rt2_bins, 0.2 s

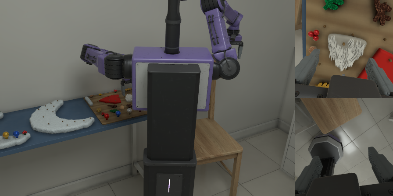R 451 -349 343, 0 0 -100, 0 -100 0, 94. L 561 217 59, 0 0 -100, -49 87 0, 94. Base. Camera -1256 80 927, 89 2 -45, 2 -100 1

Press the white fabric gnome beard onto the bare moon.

0 128 128 128 128 128 128 0 128 129 122 128 128 127 0 128 128 128
